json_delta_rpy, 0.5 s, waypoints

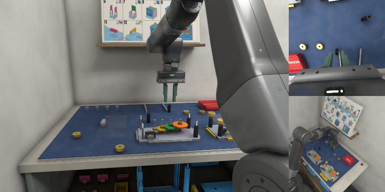R 574 227 870, -1 0 -100, -33 95 0, 26. Base. Camera -165 143 1074, 94 25 -25, 26 -97 0

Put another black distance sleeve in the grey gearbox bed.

{"arm": {"position": {"x": 7.9, "y": 2.5, "z": -6.0}, "rotation": {"roll": 0.2, "pitch": -0.1, "yaw": 0.8}}}
